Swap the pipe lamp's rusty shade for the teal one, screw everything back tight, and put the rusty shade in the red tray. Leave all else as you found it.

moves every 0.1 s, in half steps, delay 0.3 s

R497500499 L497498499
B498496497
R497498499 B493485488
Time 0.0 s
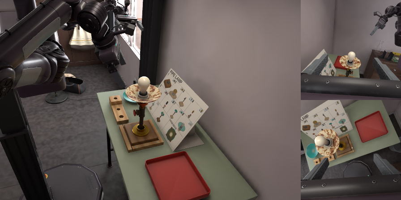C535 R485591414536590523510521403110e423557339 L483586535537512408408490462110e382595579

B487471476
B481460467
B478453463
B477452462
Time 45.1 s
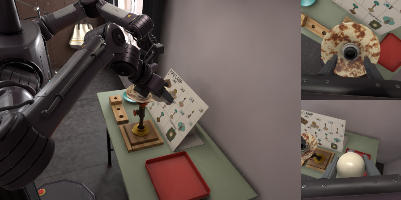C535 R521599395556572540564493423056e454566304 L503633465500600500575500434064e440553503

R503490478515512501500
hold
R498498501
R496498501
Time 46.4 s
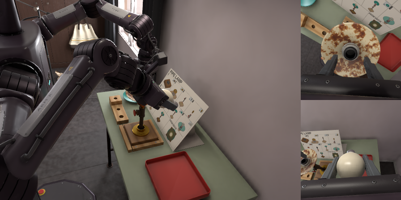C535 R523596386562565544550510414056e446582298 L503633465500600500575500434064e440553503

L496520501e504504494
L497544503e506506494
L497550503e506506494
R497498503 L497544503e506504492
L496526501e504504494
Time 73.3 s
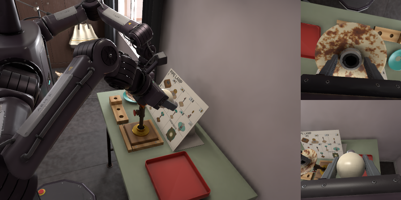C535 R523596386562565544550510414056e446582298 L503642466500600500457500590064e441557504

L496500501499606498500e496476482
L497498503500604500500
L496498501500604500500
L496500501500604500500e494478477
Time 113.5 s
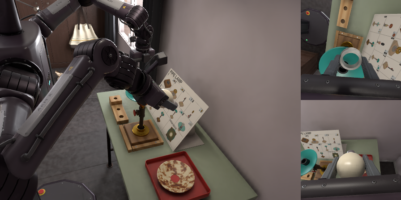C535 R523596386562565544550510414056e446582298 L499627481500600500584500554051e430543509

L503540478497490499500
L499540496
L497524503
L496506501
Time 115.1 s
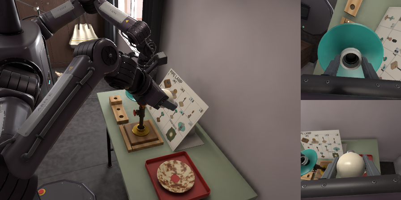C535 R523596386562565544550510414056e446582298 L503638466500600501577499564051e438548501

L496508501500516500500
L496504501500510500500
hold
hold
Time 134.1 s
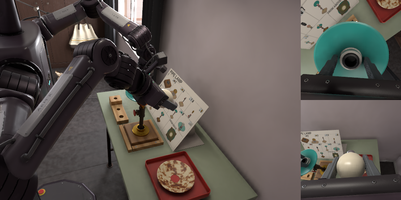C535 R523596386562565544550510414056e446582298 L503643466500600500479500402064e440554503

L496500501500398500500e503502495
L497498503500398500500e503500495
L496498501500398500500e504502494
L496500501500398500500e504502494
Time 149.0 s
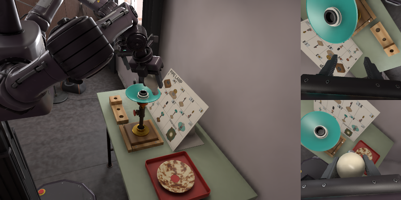C535 R512609431531593522589481458056e473539343 L490624496536593503414532539064e401539528

R481514563483472512500 L472490556487472479500e427578539
R483514563485472513500 L472488556486474477500
R483516563486472515500 L473488557484476478500
R482522561488472515500 L474488555484476478500
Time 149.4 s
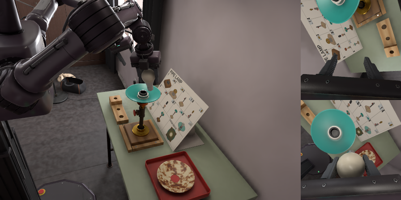C535 R508613446518597513597484481056e475535365 L484622510550586505414549516064e384554541

R484530554489474512500 L474488555482476478500
R490538533492482509500 L474488555482478478500
R494544515497492505500 L473488553482478478500
R498528501 L476488542484482482500
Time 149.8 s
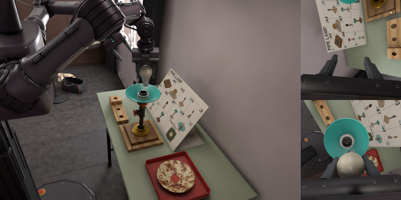C535 R504617461505600504600495505056e473537387 L478620523564577506423564493064e365573546

L482490533487486485500
R498498494 L489492518493492492500
hold
hold
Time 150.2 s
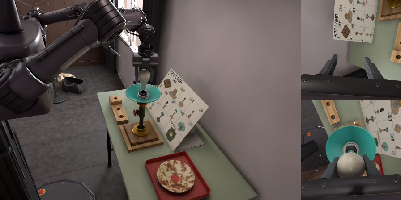C535 R503625467500600500599500513056e472542396 L472618535574567507437572472064e350590542

hold
hold
hold
R498498494 L498498494
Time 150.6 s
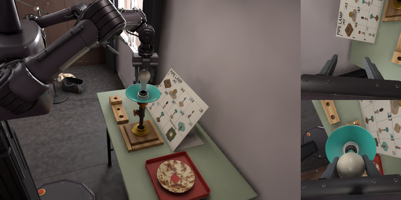C535 R503625466500600501599500513056e473542396 L471617538576565507441574468064e348594540

R499498492 L497496492
hold
L499498496
hold
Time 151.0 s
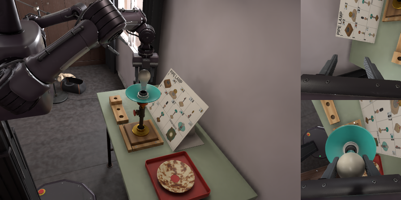C535 R503625466500600500599500513056e473542396 L471617538576565507440574468064e348594540

hold
R499500498
R499504498
R497508499498500501500
R496510501
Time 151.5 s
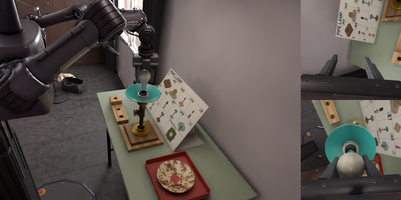C535 R503625466500600500599500513056e473542395 L471617537576565507440574468064e348594540

R497510499500504500500
R499510496502508499500
R499508496500508500500
R499508496500510500500
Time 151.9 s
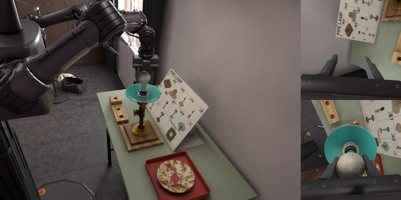C535 R503628467500600499599500512056e473543397 L471617537576565507440574468064e348594540

R497506497500514500500
R497504497500518500500
R499504498500518500500
R499504496502518499500
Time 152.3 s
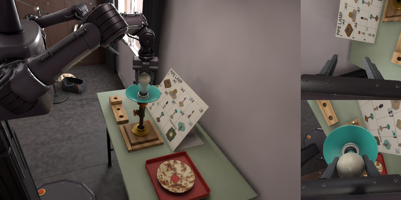C535 R503630467500600500600500505056e474545397 L471617537576565507440574468064e348594540

R499504496502518499500
R499504496500514500500
hold
R499500498499502498500
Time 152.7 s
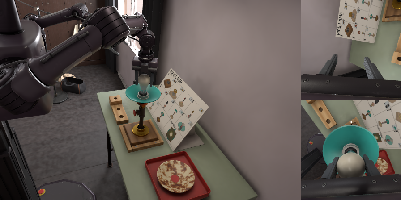C535 R503631467500600500600500491056e475546397 L471617537576565507440574468064e348594540

R500500500
hold
R499500498500516500500
R499500498502554499500e500502506
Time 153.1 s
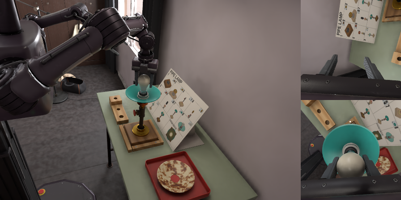C535 R503632466500600500599500486056e475547397 L471617537576565507440574468064e348594540

R499500498501586497500e496496506
R499500498499598498500
R499500498500600500500e501508508
R499500498500600500500e496498508
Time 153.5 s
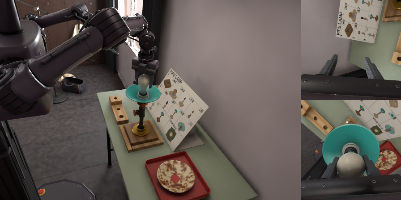C535 R503632466500600500591500459056e476547397 L471617537576565507440574468064e348593540

R497500499499598498500e496500508
R498500501499600498500e498504507
R498500501500600500500e498504507
R498500501502598499500e498502507
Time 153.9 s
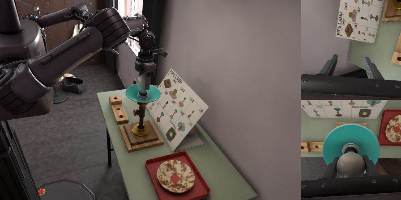C535 R503632466500600500537500407056e476547397 L471617537576565507440574468064e348593540

R498500501502598499500e497502505
R498500501502600499500e498502507
R498500501502600499500e500504506
R498500501502600499500e502506506
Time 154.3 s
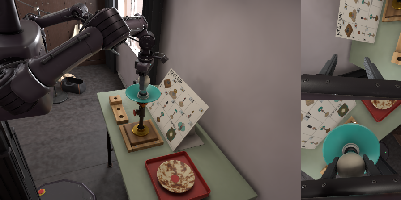C535 R503632466500600500463500407056e476547397 L471617537576565507440574468064e348593540

R500500500502600499500e500502506
R500500500502600499500e500502506
R500500500499600498500e500506506
R500500500499600498500e500506506
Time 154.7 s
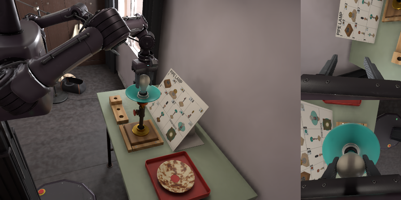C535 R503632466500600500409500459056e476547397 L471617537576565507440574468064e348594540

R500500500502600499500e497500505
R500500500502600499500e499504504
R500500500500584500514e498502507
R500500500500544500500
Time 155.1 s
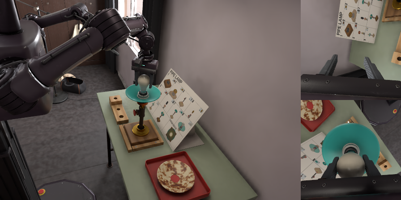C535 R503632466500600499406500534056e476548397 L471617537576565507440574468064e348593540

hold
R500500500
hold
hold
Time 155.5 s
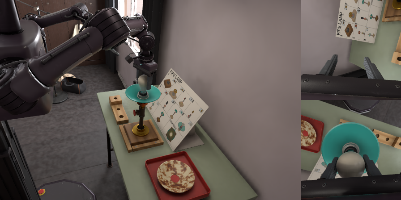C535 R503632466500600500432500574066e476547397 L471617537576565507440574468064e348593540

hold
hold
hold
L499498498
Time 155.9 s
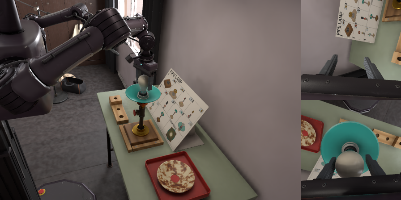C535 R503632467500600500432500573070e476547397 L471617537576565507440574468064e348593540

hold
R499500496500484500500
R498500494500442500500
R496498495500406500500e481478506
R497496497502394499500
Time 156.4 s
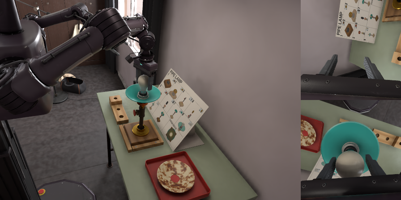C535 R503632467500600500432500573070e476547397 L471617537576565507440574468064e348593540

R497498497500392500500
R498500494500392500500e475478513
R499498496500392500500
R499498496500392500500e488492508
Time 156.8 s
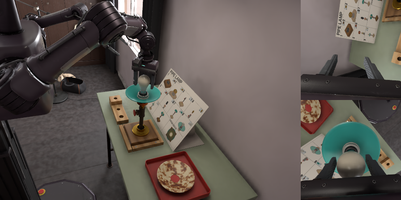C535 R503632466500600500402500521070e473543397 L471617537576565507440574468064e348593540

R499498496500394500500e501502504
R498500494500394500500e503504503
R498500494500392500500e501504504
R499498496500392500500e499504504
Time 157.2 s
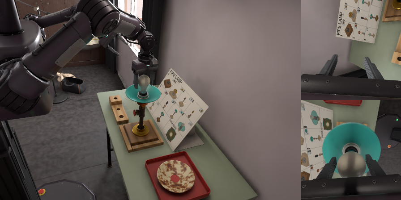C535 R503632466500600499419500441070e468539398 L471617537576565507440574468064e348593540

R499498498500392500500e500504506
R497498497500392500500e500504506
R497500497500392500500e500504506
R499498496500392500500e500504506
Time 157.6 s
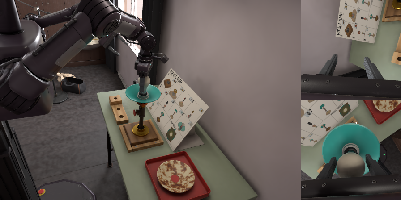C535 R503632466500600500489500401070e469538398 L471617537576565507440574468064e348593540

R499498496500392500500e500504506
R499498498500394500500e498502507
R499498496500394500500e498502507
R499498496501392502500e500504506
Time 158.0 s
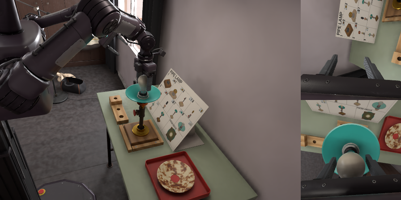C535 R503632466500600499567499425070e469538398 L471617537576565507440574468064e348593540

R499500496501392502500e502506506
R499500496500392500500e500504506
R497498497500392500500e498504507
R497498499500394500500e500504506
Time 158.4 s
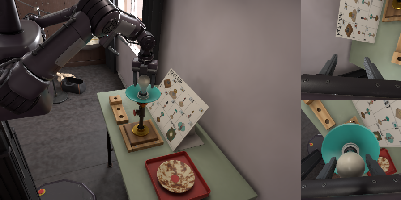C535 R503632466500600500600500499070e468538398 L471617537576565507440574468064e348593540

R497498499500394500480
R499498496500392500500
R499498496500408500500
R497498497500452500500
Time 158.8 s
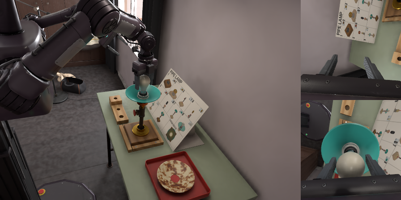C535 R503632466500600500568500573070e468538398 L471617537576565507440574468064e348593540

hold
hold
hold
hold
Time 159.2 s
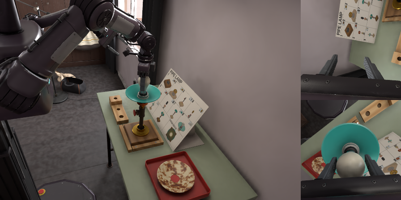C535 R503632466500600500512500599059e464535399 L471617537576565507440574468064e348593540

hold
hold
hold
R501500497
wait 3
R501500497500546500500
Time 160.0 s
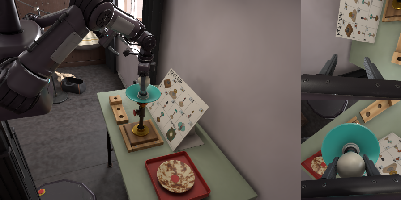C535 R503632466500600500512500599056e464535399 L471617537576565507440574468064e348593540

R501500497500592500500
R501500497500608500500
R501500497502610499500
R499500498502610499500
R501500497501608497500
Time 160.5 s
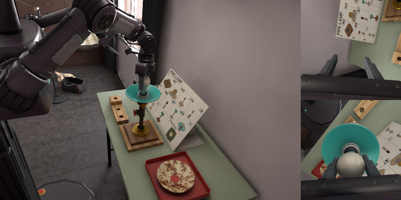C535 R503632466500600500545500589056e467537399 L471617537576565507440574468064e348593540

R501500497499608498500
R501500497500610500500
R501500497501610497500
R499500498501610497500e513522500
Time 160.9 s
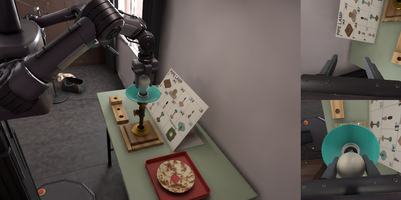C535 R503632466500600500596500527056e472542397 L471617537576565507440574468064e348593540

R501500497502610499500e504510505
R501500497499608498500e498504507
R499500498499608498500e500504506
R499500496500610500500e499502504
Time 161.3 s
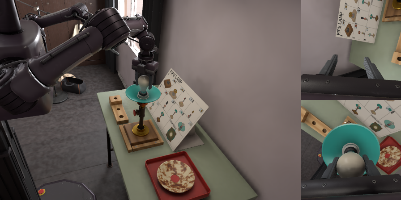C535 R503632466500600500585500447056e476547396 L471617537576565507440574468064e348593540

R499500498500610500500e496502508
R499500498500608500500e498504507
R499500498500608500500e500504506
R499500498500610500500e499504504
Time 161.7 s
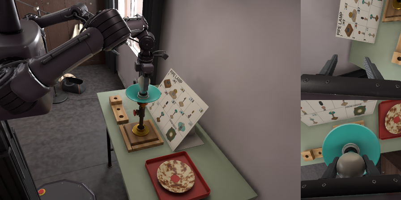C535 R503633466500600500517500402056e476547396 L471617537576565507440574468064e348593540

R499500498501610497500e497502505
R499500498501610497500e499504504
R499500498502608499500e500502506
R501500497502608499500e499500504
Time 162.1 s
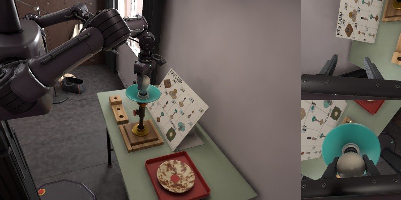C535 R503633466500600500439500421056e476548396 L471617537576565507440574468064e348593540

R499500498501610497500e500502506
R499500498501610497500e502506506
R501500497501610497500e500506506
R501500497499602498514e500506506
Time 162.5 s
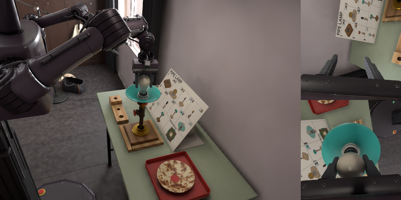C535 R503633466500600500400500492056e476547396 L471617537576565507440574468064e348593540

R501500497499562498500
R501500497499522498500
hold
hold
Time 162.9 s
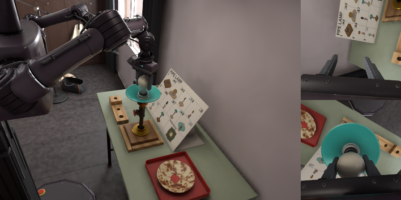C535 R503633466500600500426500567056e477548396 L471617537576565507440574468064e348593540

hold
R497498497
hold
hold
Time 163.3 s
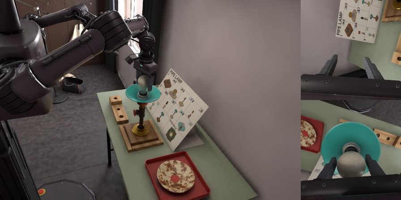C535 R503633466500600500433500574070e477549396 L471617537576565507440574468064e348593540

hold
hold
R499500496500454500500e489490506
R499500496501408502500
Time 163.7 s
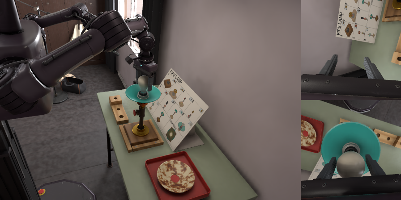C535 R503633466500600499433501574070e477549396 L471617537576565507440574468064e348593540

R497498497501394502500
R497498497500392500500e478474509
R497498497500392500500
R497498497500392500500
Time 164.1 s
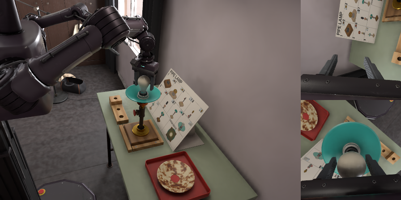C535 R503633466500600500407500537070e475546397 L471617537576565507440574468064e348593540

R499498496500392500500
R499498496500394500500e492496507
R499498496500394500500e501504504
R499500496500392500500
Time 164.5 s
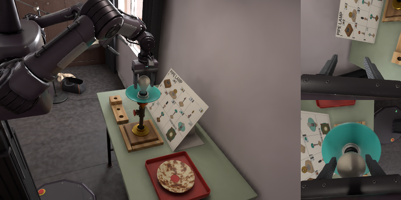C535 R503633466500600499411500455070e470540398 L471617537576565507440574468064e348593540

R499500496501392502500e497502505
R497498497500392500500e503508503
R499498498500392500500e501506504
R499498496500392500500e500502506
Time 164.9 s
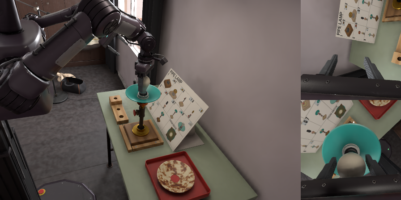C535 R503633466500600499473499404070e469539398 L471617537576565507440574468064e348593540

R499500496500392500500e499504504
R499498496500392500500e497502505
R497498497500394500500e500504506
R497498499500394500500e502506506
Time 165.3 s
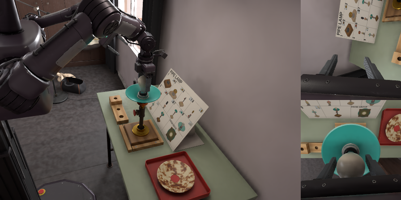C535 R503633466500600499553499415070e469539398 L471617537576565507440574468064e348593540

R499500496501392502500e502506506
R499500496501392502500e498502507
R499498496500392500500e498502507
R497498497500392500500e500506506
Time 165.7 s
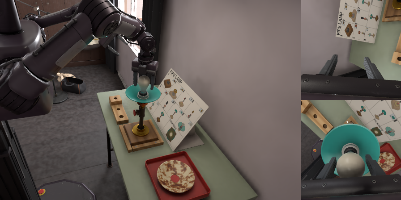C535 R503633466500600500598499482070e469539398 L471617537576565507440574468064e348593540

R497498497500392500500e500504506
R499498496500394500480e498502507
R499498498500392500500
R499500498500400500500
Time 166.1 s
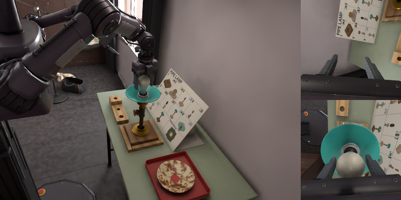C535 R503633466500600500579500561070e469539398 L471617537576565507440574468064e348593540

R499498496500440500500
R497498497500480500500
R499498496
hold
